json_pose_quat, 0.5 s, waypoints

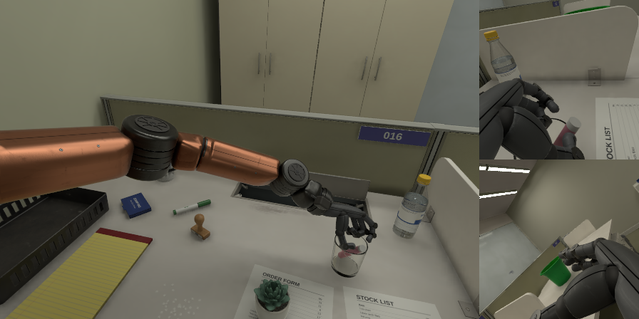R 504 -78 256, 34 93 14, 93 -36 11, 81, tips 13 -10 103, 18 89 104, 3 90 105, -11 90 102. L 635 426 96, 30 -57 -77, -93 -35 -11, 19, tips 14 -17 90, 14 -61 91, 6 -37 62, -8 -34 55. Camera 370 15 523, 0 88 -47, 100 0 1
{"right": {"position": [0.504, -0.078, 0.256], "rotation": [0.399, -0.517, -0.404, -0.641], "gripper": 0.081, "thumb": [0.013, -0.010, 0.103], "index": [0.018, 0.089, 0.104], "middle": [0.003, 0.090, 0.105], "ring": [-0.011, 0.090, 0.102]}, "left": {"position": [0.635, 0.426, 0.096], "rotation": [0.151, 0.763, -0.548, 0.307], "gripper": 0.019, "thumb": [0.014, -0.017, 0.090], "index": [0.014, -0.061, 0.091], "middle": [0.006, -0.037, 0.062], "ring": [-0.008, -0.034, 0.055]}}

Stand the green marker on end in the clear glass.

{"left": {"position": [0.573, 0.443, 0.140], "rotation": [0.108, 0.720, -0.631, 0.268], "gripper": 0.021, "thumb": [0.013, -0.016, 0.090], "index": [0.013, -0.063, 0.091], "ring": [-0.008, -0.033, 0.055]}}
